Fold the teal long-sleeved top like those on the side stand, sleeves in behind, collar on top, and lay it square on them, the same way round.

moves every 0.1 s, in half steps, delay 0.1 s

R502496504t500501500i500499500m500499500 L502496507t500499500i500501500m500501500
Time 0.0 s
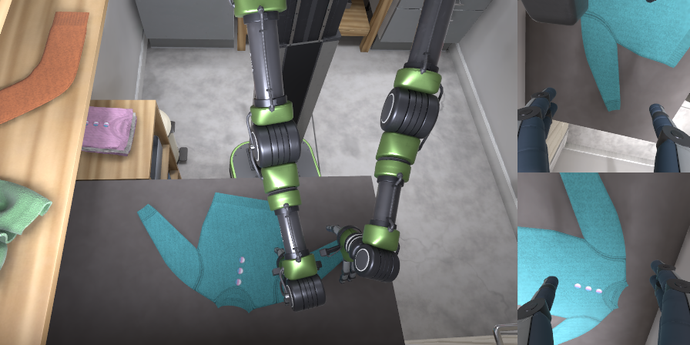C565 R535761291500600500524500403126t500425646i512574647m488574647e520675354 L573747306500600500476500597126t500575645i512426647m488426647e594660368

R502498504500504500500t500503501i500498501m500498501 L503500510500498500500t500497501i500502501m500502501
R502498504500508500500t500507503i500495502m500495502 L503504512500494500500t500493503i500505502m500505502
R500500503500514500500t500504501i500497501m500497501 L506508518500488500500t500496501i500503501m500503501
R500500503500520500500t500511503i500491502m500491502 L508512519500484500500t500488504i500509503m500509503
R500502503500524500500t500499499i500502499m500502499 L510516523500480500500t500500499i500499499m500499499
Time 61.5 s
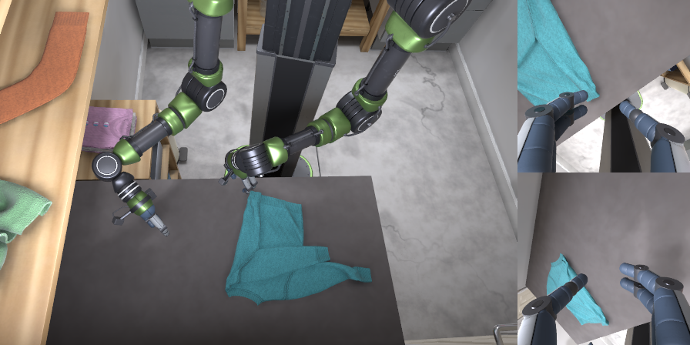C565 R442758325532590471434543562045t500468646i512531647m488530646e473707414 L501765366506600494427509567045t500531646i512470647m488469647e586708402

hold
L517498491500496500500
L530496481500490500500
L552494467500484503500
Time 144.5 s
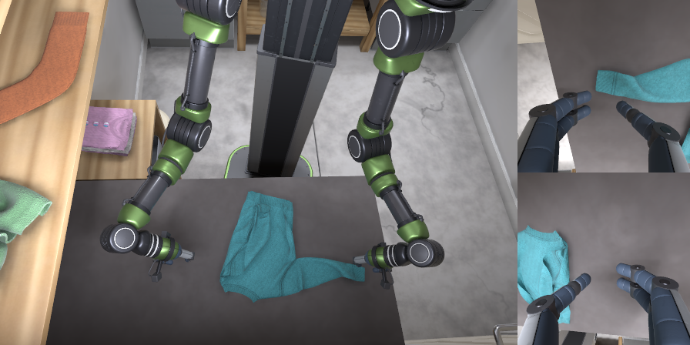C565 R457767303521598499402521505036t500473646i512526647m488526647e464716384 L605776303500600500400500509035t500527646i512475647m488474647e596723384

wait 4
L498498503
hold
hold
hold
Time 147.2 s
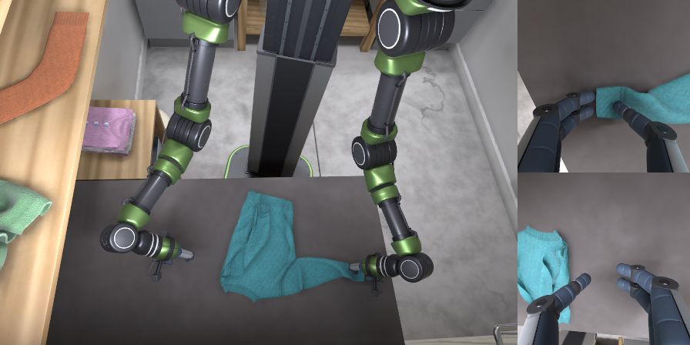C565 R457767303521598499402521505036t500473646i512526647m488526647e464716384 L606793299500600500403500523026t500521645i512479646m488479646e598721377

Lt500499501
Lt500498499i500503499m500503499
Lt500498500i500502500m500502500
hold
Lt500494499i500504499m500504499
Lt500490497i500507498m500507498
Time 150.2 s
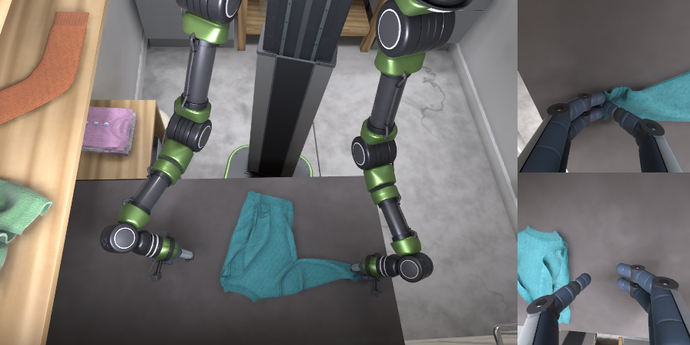C565 R457767303521598499402521505036t500473646i512526647m488526647e464716384 L606793299500600499403500523000t500506643i512494645m488494645e598721377

L495482503489512491500
L493478505486516486500
R498498503 L491474505482520484500
L491470505479524481500
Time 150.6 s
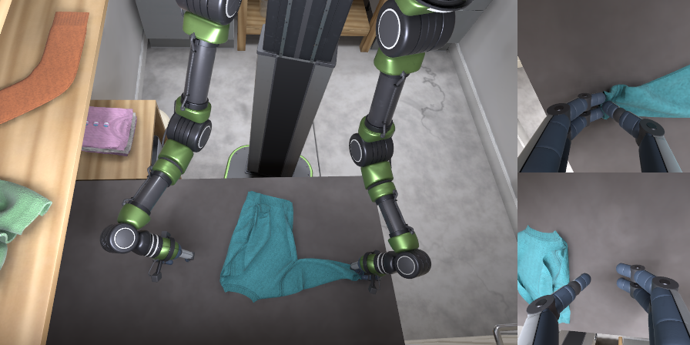C565 R457767303521598499402521505036t500473646i512526647m488526647e464716384 L605791299505600494404507529000t500506643i512494645m488494645e597722380

R496500502 L489468507476528479500
R496500502 L488466506475532477500m500504498
R494500501500502500500 L488466506475536477500
R493498502 L486466504479536478500
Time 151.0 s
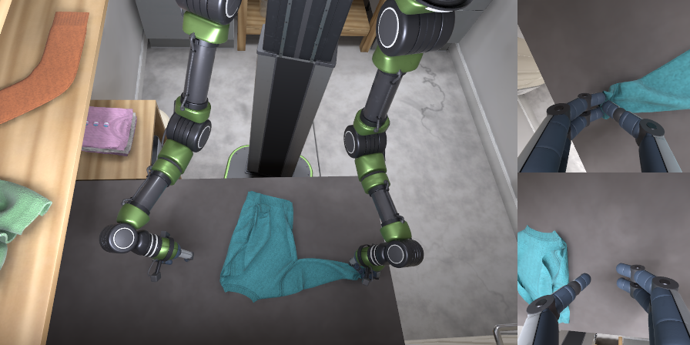C565 R457767303521598499402521505036t500473646i512526647m488526647e464716384 L604786300514597480411522541000t500506643i512494645m488494645e594724387

R493498502 L486468504480538480500
R493498502 L485470503482538481500
R492498501500502503500 L485474506485540483500i500505498
R489498501 L485476506486540486500
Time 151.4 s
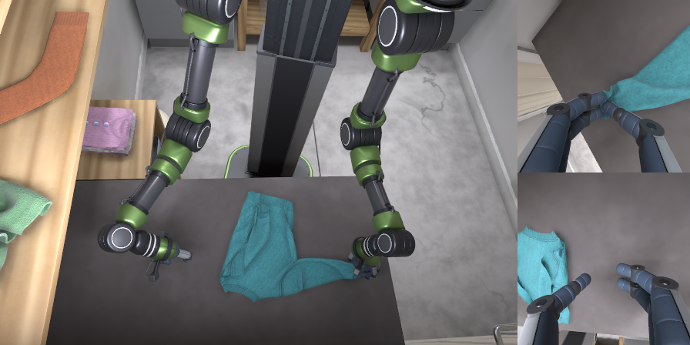C565 R455767303521598499402521506036t500473646i512526647m488526647e463716384 L601780299519592465426537556000t500506643i512494645m488494645e591725395

R486498502500504503500 L485480506487542484500
R483498502 L485480503487544484500
R480498502500504500500 L482482504488546486500
R478498503499504502500 L482482504488548486500
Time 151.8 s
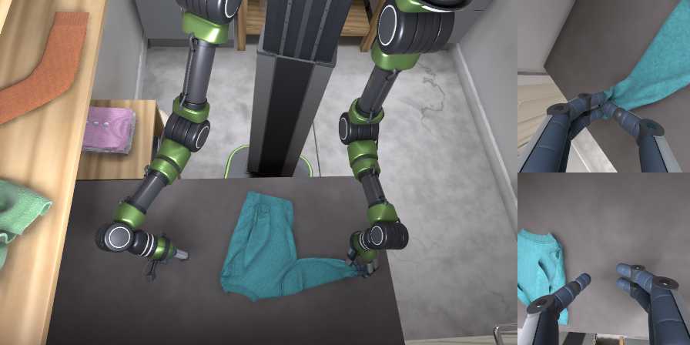C565 R453767303519598499402519508036t500473646i512526647m488526647e463715384 L599778300518588456442546567000t500506643i512494645m488494645e591725398

R478498503500506503500 L482484504488548486500
R476500504500506503500 L482484504490548484500
R475498503500506503500 L482484504491548485500
R475498503500506503500 L480484502491548485500
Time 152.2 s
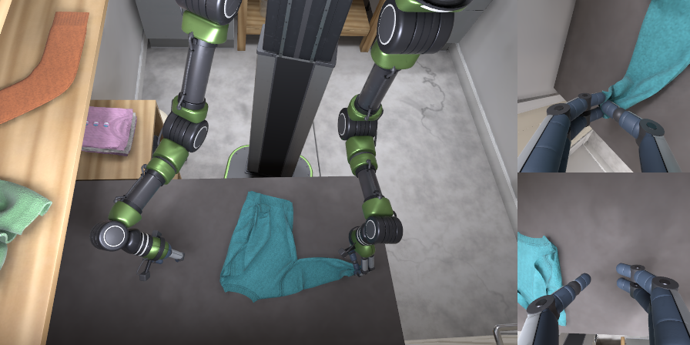C565 R449767303518598498402518511036t500473646i512526647m488526647e462715383 L596775300512584447465554577000t500506643i512494645m488494645e590725402

R475498503 L479484504492548484500
R475500503500506503500 L479484504492546484500
R476500501 L479482504494544482500
R478498503500506503500 L478480503494544482500
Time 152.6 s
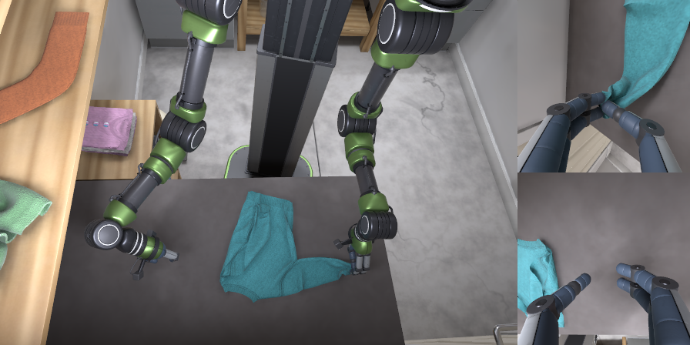C565 R445767303517598498402517514036t500473646i512526647m488526647e460715383 L592773300504581441490559580000t500506643i512494645m488494645e590725404

R479498501 L478478503492542481500
R480498502499504502500 L478478503493542479500
R480498502499504502500 L478476503495540478500
R482498504499504502500 L476476501496540476500
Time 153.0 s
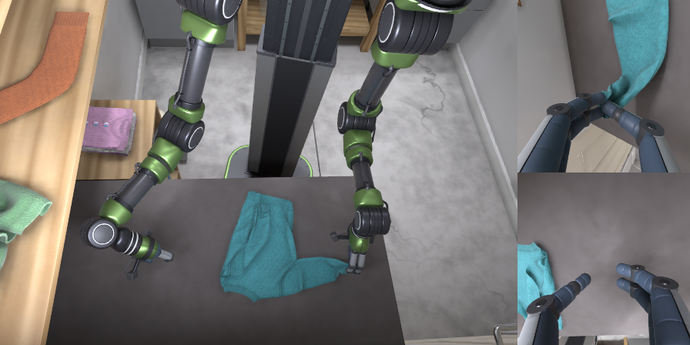C565 R442767303516599497403516516036t500473646i512526647m488526647e459714383 L589769300499578438514561578000t500506643i512494645m488494645e590725406

R482498504500504503500 L476474501497540475500
R483498502502504501500 L476474501498540473500
R483498502502504501500 L476472501499542472500
R483498502502504501500 L476472501498542470500
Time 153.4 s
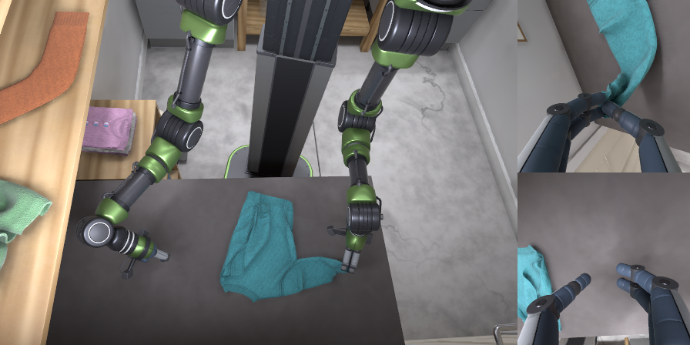C565 R439767303515599497403516518036t500473646i512526647m488526647e458714383 L585766300496578438539559571000t500506643i512494645m488494645e590725407

R483498502499504502500 L474470500498542470500
R483498502499504502500 L473470502499540469500
R483498502499504502500 L472468501499540469500
R483498502500504503500 L470468502499540469500
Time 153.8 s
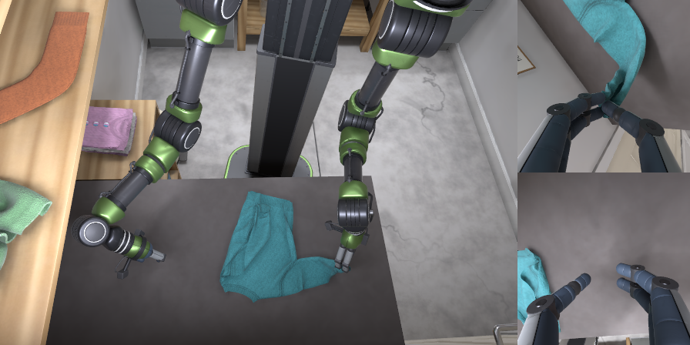C565 R436767303515599497403515520036t500473646i512526647m488526647e456713382 L580761300495579439565549558000t500506643i512494645m488494645e590725406

R483498502500504503500 L469466501499540469500
R483498502500504503500 L466466501499540469500
R483498502 L464464500499538469500
R483498502502504501500 L463464502499538469500
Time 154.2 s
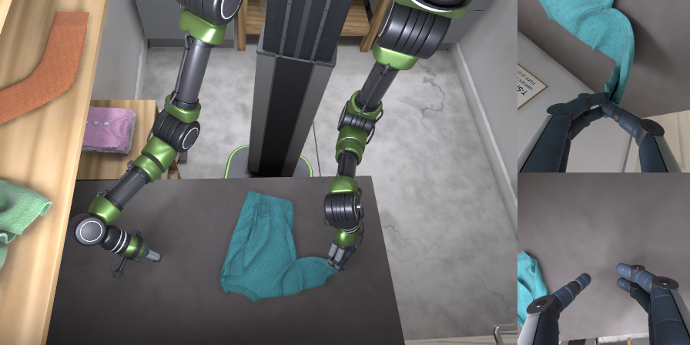C565 R433767303513599497403514522036t500473646i512526647m488526647e456713382 L576756300495579439581538544000t500506643i512494645m488494645e590725406

R483498502502504501500 L460462502498538470500
R480498502500504503500 L458460502498538470500
R480498502499504502500 L452458503498538470500
R480498502499504502500 L446456504498536470500
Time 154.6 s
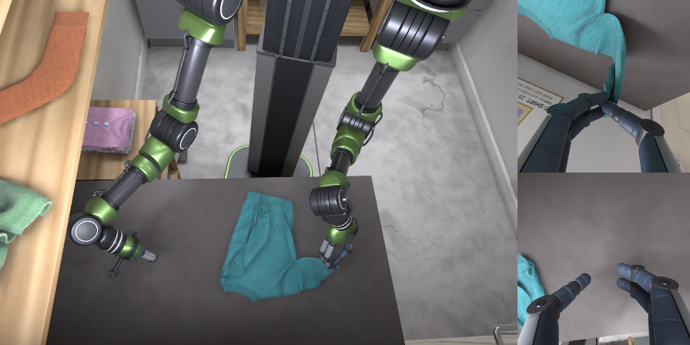C565 R430767303513599497404513524036t500473646i512526647m488526647e454712382 L569750300496580440594524525000t500506643i512494645m488494645e590725404

R480498502500506503500 L438454505498536470500
R480498502 L431450504498536468500
R480498502500506503500 L425448505498536468500
R480498502 L421446504498536468500
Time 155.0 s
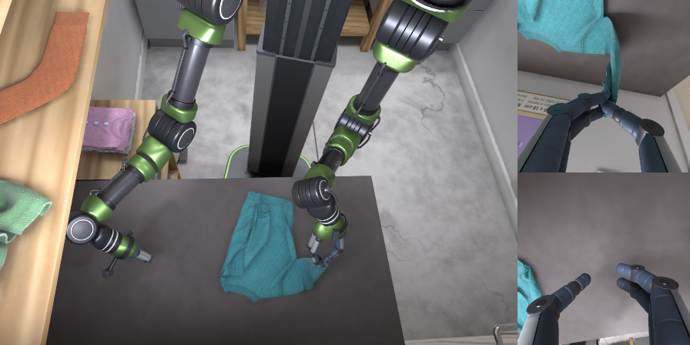C565 R427767303511599497404512527036t500473646i512526647m488526647e453712381 L559743300498580440600508506000t500506643i512494645m488494645e588725401

R480498502502504501500 L419448505498534470500
R482498504502504501500 L422448505498532470500
R483498502 L429454506498528473500
R486498502499504502500 L438458505499526476500
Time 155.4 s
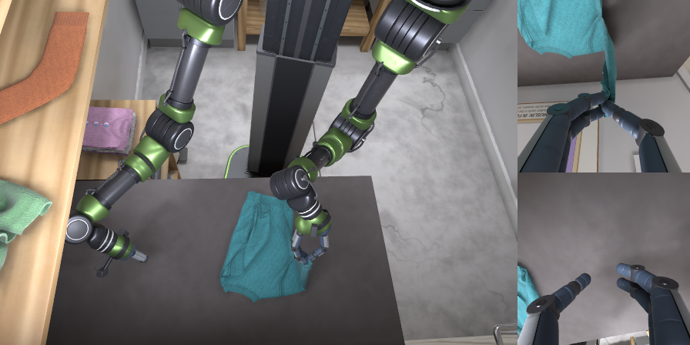C565 R424767304511599497405511529036t500473646i512526647m488526647e452711381 L547735300500580440599491488000t500506643i512494645m488494645e583725397

R489498501 L448464505499522482500
R493498502 L459472503498518486500
L475480503
L488490503
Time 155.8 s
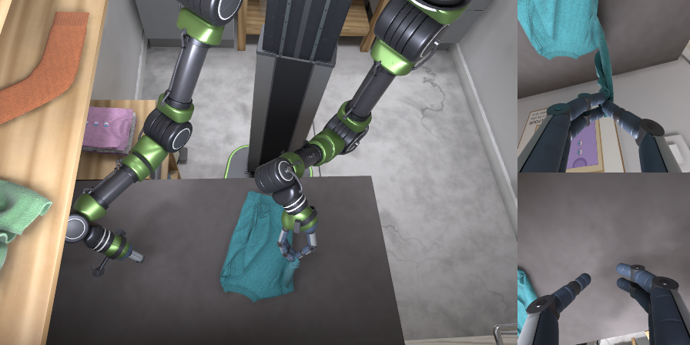C565 R421767304510599496405511530036t500473646i512526647m488526647e451711381 L538730300501579439595481477000t500506643i512494645m488494645e579724393

R500498503
hold
L503498502500500500500
hold
hold
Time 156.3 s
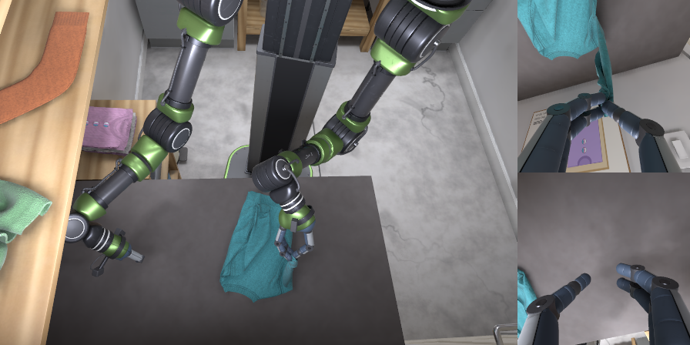C565 R421767304510599496405511530036t500473646i512526647m488526647e451710381 L537729301502579439595479475000t500506643i512494645m488494645e578724393

hold
hold
R504496501 L504500501
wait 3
L503498502
hold
hold
L493504505503504500500
L482510506504506501500
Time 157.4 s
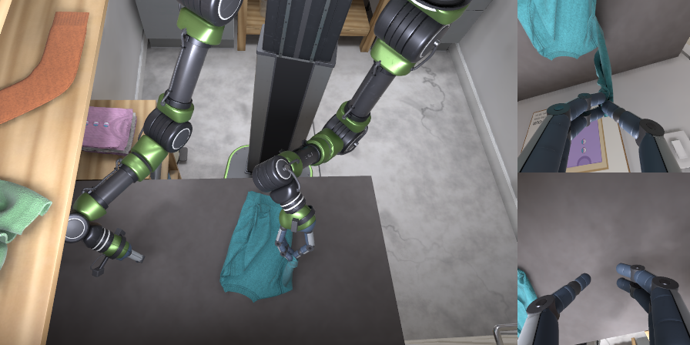C565 R421767304510599496405511530036t500473646i512526647m488526647e451711381 L538729301502579439595479476000t500506643i512494645m488494645e578724393

L467518510507510501500
L454524513512514501500
L444530517514518501500
L434536522518520504500
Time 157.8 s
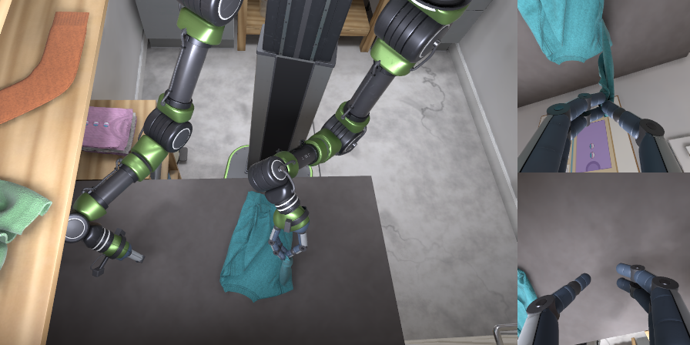C565 R421767304510599496405511530036t500473646i512526647m488526647e451711381 L532732302498582442593481470000t500506643i512494645m488494645e577724392

L431542527520520503500
L428546530522520505500
L427548531525520504500
R503498502 L428550533526518505500
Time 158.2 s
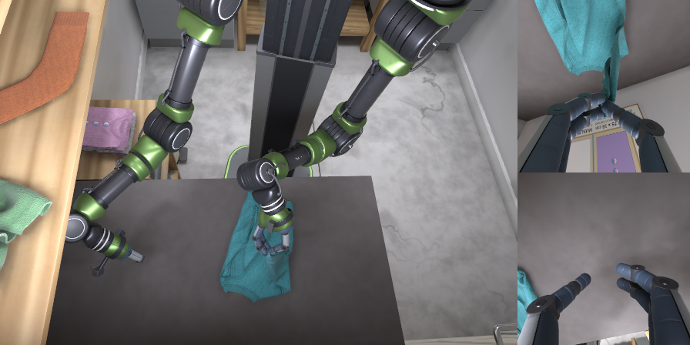C565 R421767304510599496405511530036t500473646i512526647m488526647e451711381 L521739306491587452590486458000t500506643i512494645m488494645e574723391

L432552535526516505500
L435554538526514505500
L439556539528512507500
L441556543529512505500
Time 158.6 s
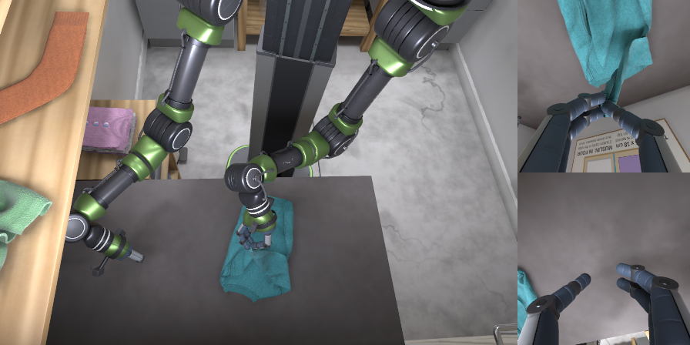C565 R421767304510599496405511530036t500473646i512526647m488526647e451711381 L508749312485593468586496448000t500506643i512494645m488494645e569722388

L443556544531512506500
L443558547532512505500
L446560546532510505500
L450558547532508505500
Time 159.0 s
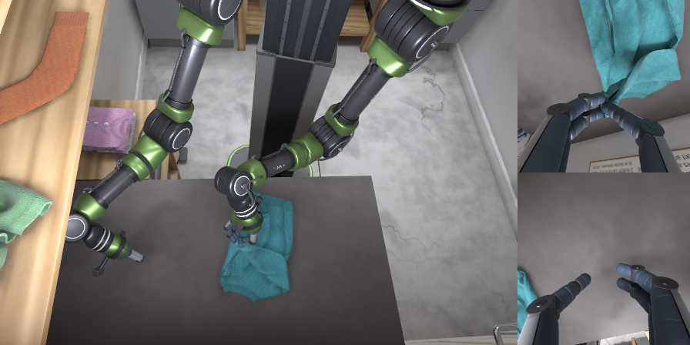C565 R421767304510599496405511530036t500473646i512526647m488526647e451711381 L499758319481597484582507444000t500506643i512494645m488494645e564720386

L457554545529506505500
L463548540528504504500
L471540533523504503500
L478532528519504502500
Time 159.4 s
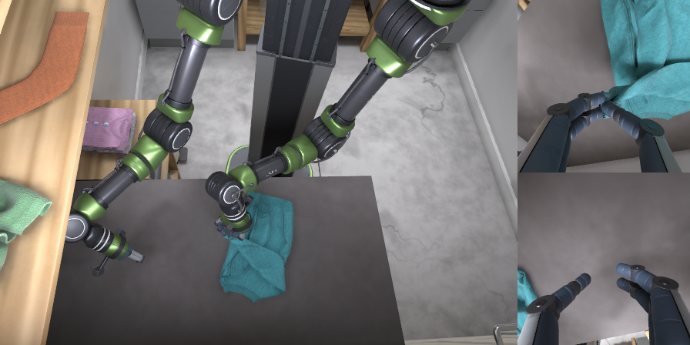C565 R421767304510599496405511530036t500473646i512526647m488526647e451711381 L493766325479598498581516443000t500506643i512494645m488494645e562719385

hold
L496510512506500502500
hold
hold
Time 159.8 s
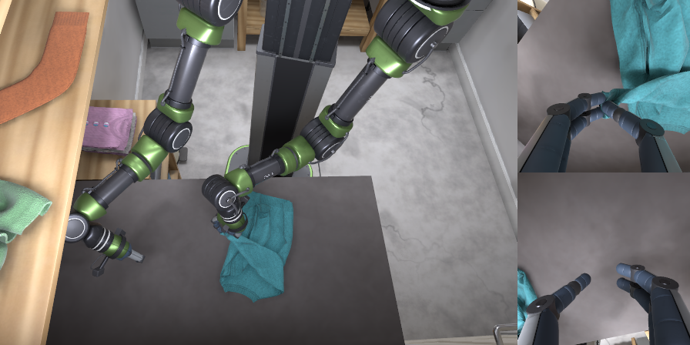C565 R421767304510599496405511530036t500473646i512526647m488526647e451711381 L490769328478598505580521443000t500506643i512494645m488494645e560718384

hold
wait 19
L499502507502502501500
L494506513503502500500
L490510523506504499500
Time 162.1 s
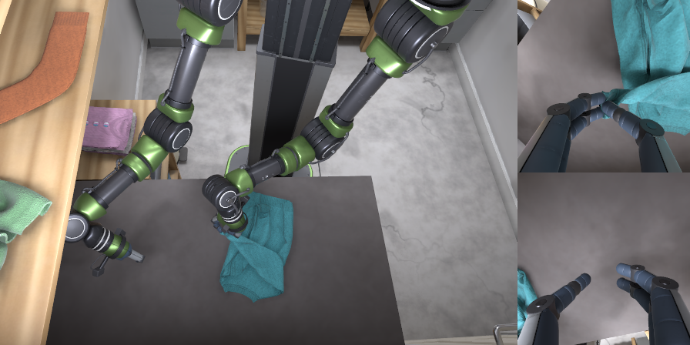C565 R421767304510599496405511530036t500473646i512526647m488526647e451711381 L490769328478597505580521443000t500506643i512494645m488494645e560718384

L486512530506506499500
L484514533506506499500
L483516538506506499500
L482516539506506499500
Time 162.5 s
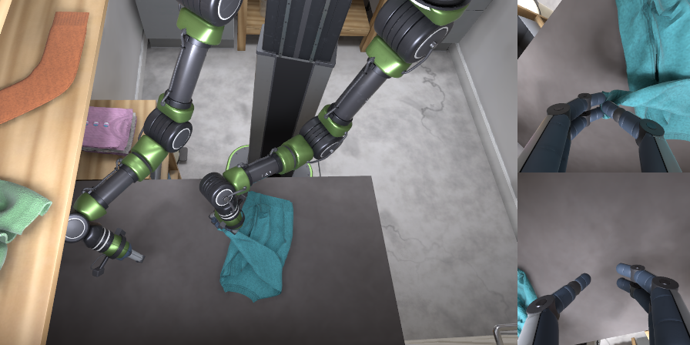C565 R421767304510599496405511530036t500473646i512526647m488526647e451711381 L488771332479597509578522442000t500506643i512494645m488494645e559718384

L482516539507506501500
L482516539507506501500
L483516538507506501500
L487514533506506499500
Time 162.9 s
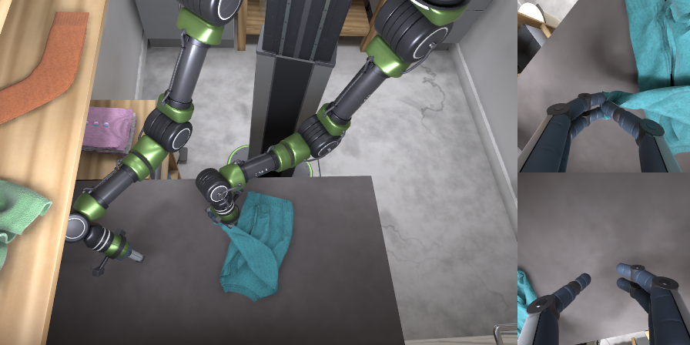C565 R421767304510599496405511530036t500473646i512526647m488526647e451711381 L485774338479597513576524440000t500506643i512494645m488494645e558718385

L490510525506504499500
L494506518
hold
hold
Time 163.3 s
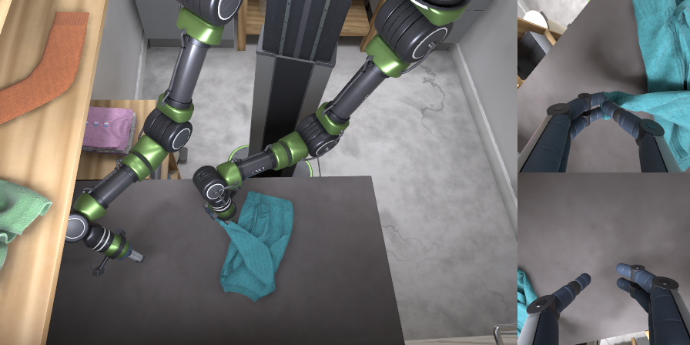C565 R421767304510599496405511530036t500473646i512526647m488526647e451711381 L483776342480597516575526439000t500506643i512494645m488494645e557717386

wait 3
L496500502502500504500
L490500503503500505500
L485502503507500511500
L481502505509500512500
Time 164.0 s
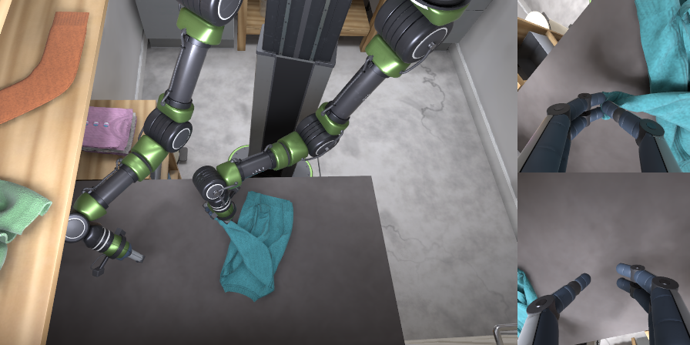C565 R421767304510599496405511530036t500473646i512526647m488526647e451711381 L482776342479596517575527440000t500506643i512494645m488494645e556717386

L478502505510500513500
L476502504510500513500
L479502504510500513500
L482502504509500512500
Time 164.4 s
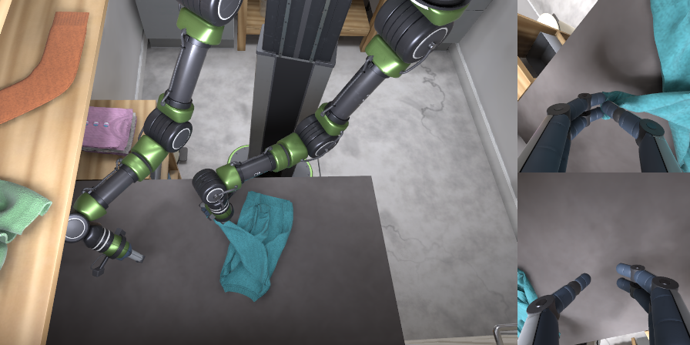C565 R421767304510599496405511530036t500473646i512526647m488526647e451711381 L478777343473594522573535441000t500506643i512494645m488494645e556717385

hold
hold
hold
hold
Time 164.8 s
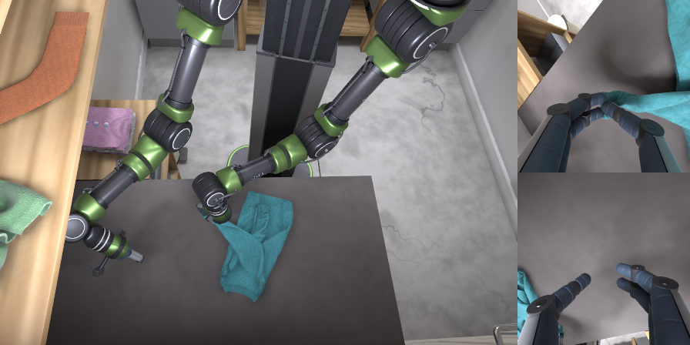C565 R421767304510599496405511530036t500473646i512526647m488526647e451711381 L476777343468591525571540442000t500506643i512494645m488494645e555716384

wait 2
L506496499499496502500
L508492496498490503500
L512490494496484505500
L513486493493478505500
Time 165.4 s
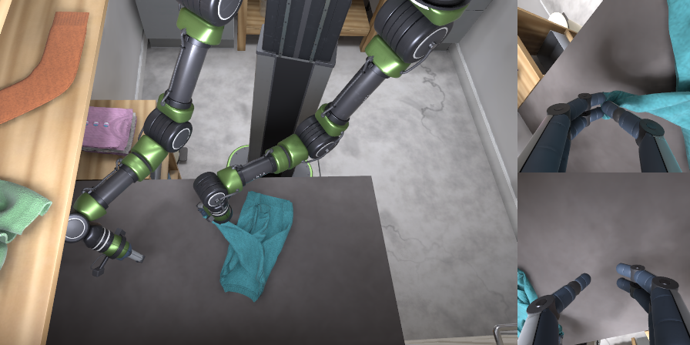C565 R421767304510599496405511530036t500473646i512526647m488526647e451711381 L476776343466591523573541445000t500506643i512494645m488494645e557717384

L517486491492474507500
L519484489492470507500
L521482489493466509500
L524480489493462509500
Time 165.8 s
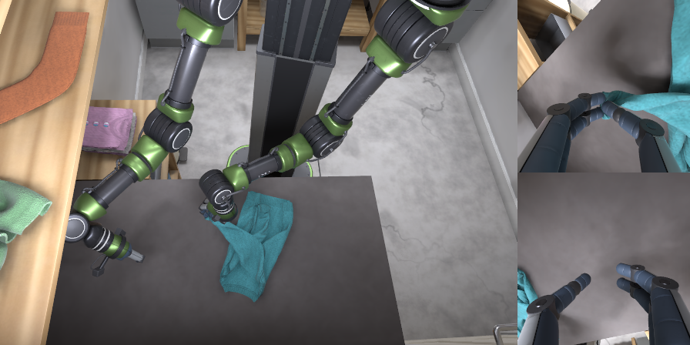C565 R421767304510599496405511530036t500473646i512526647m488526647e451711381 L478775341461591515578541453000t500506643i512494645m488494645e560719386

L527478485493458512500
L528476484493454512500
L528476484494454513500
L530478485496452515500
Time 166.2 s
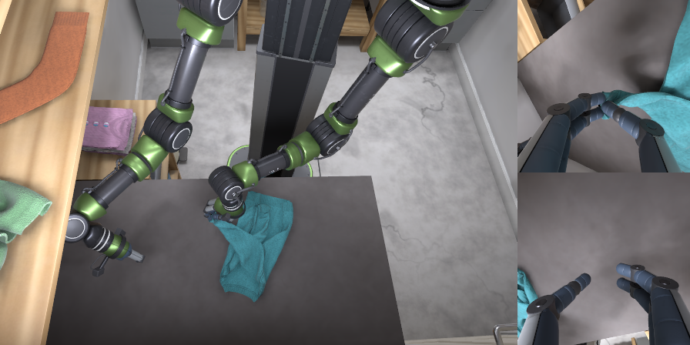C565 R421767304510599496405511530036t500473646i512526647m488526647e451711381 L482771338454589502584545470000t500506643i512494645m488494645e565721388

L528478487498454516500
L530478488499454517500
L528476487498454519500
L530478488500452520500
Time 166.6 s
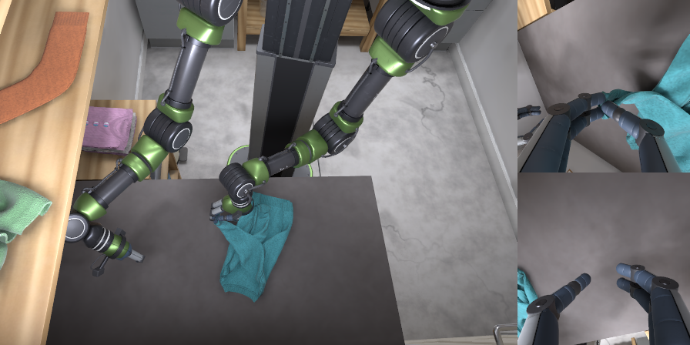C565 R421767304510599496405511530036t500473646i512526647m488526647e451711381 L486767335447584486585553493000t500506643i512494645m488494645e572723392

L530478488500452520500
L530478488501452521500
L529480489502452520500
L526480490504452518500
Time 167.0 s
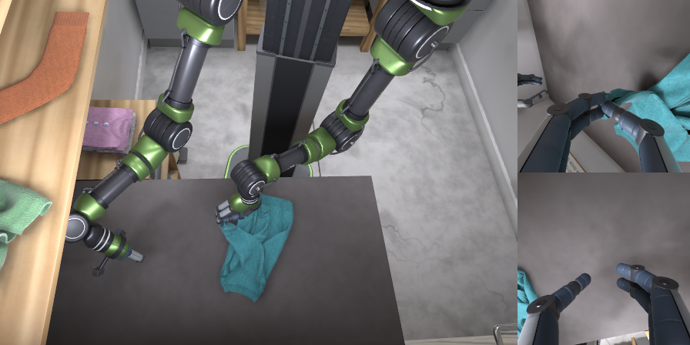C565 R421767304510599496405511530036t500473646i512526647m488526647e451711381 L490764333443578472577562515000t500506643i512494645m488494645e578724395

L526484493508452516500
L525484491510454513500
L523486493513454513500
L523488493514454511500
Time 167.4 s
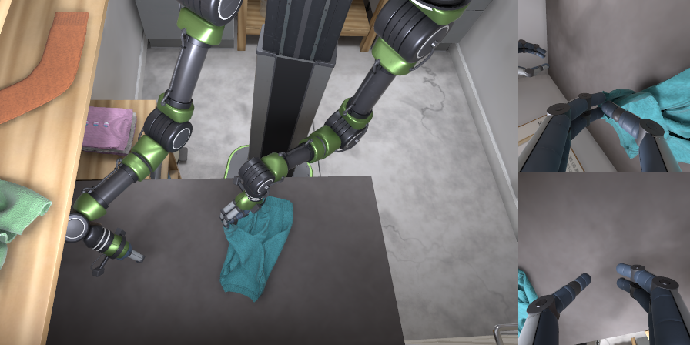C565 R421767304510599496405511530036t500473646i512526647m488526647e451711381 L494762331446575461566566536000t500506643i512494645m488494645e581725397

L522488495514454511500
L521488493516452512500
L519490495514452514500
L519492495516452515500
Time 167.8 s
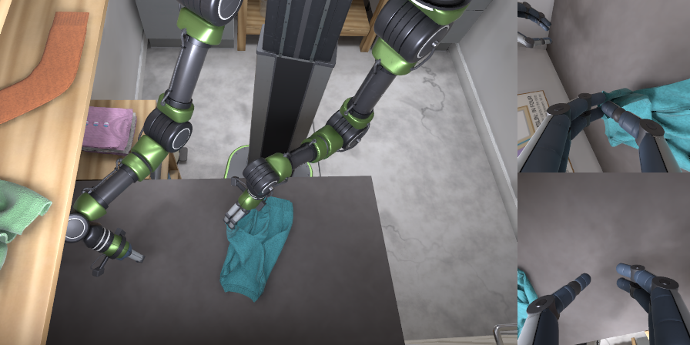C565 R421767304510599496405511530036t500473646i512526647m488526647e451711381 L497760330451575455552566554000t500506643i512494645m488494645e581725397

L518492496514454514500
L520492498516454515500
L520492498514454514500
L520494498516454512500
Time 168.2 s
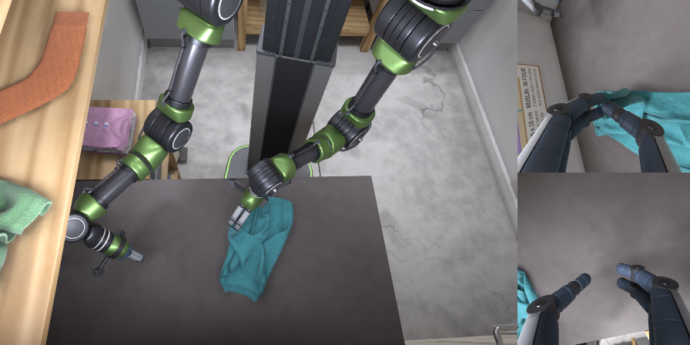C565 R421767304510599496405511530036t500473646i512526647m488526647e451711381 L499759329458575449531564570000t500506643i512494645m488494645e583725398

L518494499516454512500
L517494501517456514500
L517494501517454514500
L517494501519454512500m500504499
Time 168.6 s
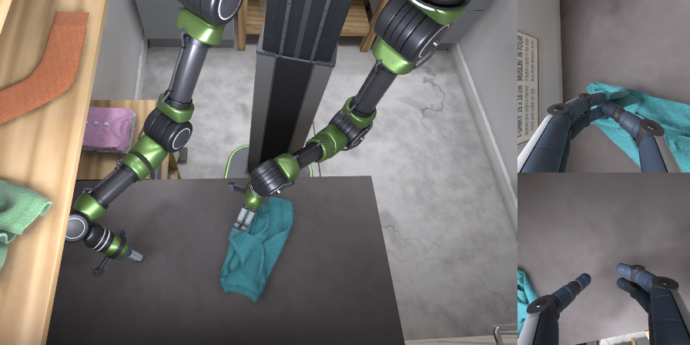C565 R421767304510599496405511530036t500473646i512526647m488526647e451711381 L502758328465577447508559580000t500506643i512494645m488494645e584725399

L518494499520454513500
L519494502520454513500
L519494502520454513500
L518496504520456510500
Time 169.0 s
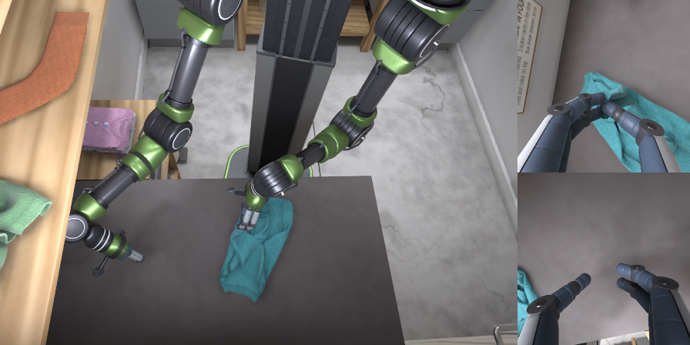C565 R421767304510599496405511530036t500473646i512526647m488526647e451711381 L505758328474581447480549585000t500506643i512494645m488494645e585725399

L518496504520456510500
L519498505519456512500
L518500506519456512500
L519500508519454512500
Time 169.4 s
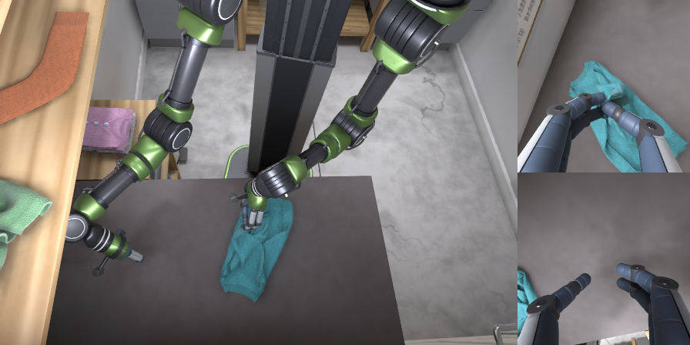C565 R421767304510599496405511530036t500473646i512526647m488526647e451711381 L507758329481585450460540583000t500506643i512494645m488494645e585725400

L519500508520454513500
L519502508519454515500
L519504508519454515500
L520504510519454512500
